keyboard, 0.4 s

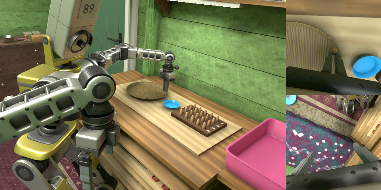R -79 382 399, 0 100 0, 23 0 97, 110. L 177 570 1288, -2 100 -2, 47 -1 -88, 9. Base. Camera 636, 3 43 90, 100 -6 0

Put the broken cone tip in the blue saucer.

L> d81 r9 s50 q20 x2
